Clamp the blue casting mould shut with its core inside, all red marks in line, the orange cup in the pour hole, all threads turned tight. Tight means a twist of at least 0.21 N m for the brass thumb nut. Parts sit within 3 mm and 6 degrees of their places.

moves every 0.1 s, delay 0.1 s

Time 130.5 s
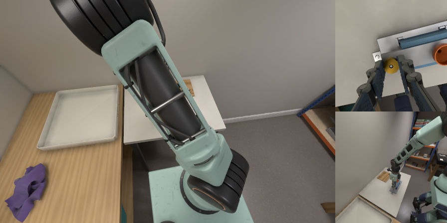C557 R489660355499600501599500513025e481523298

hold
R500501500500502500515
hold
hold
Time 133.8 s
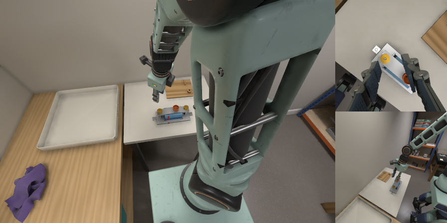C557 R489630355490597524541482589040e512503275

done
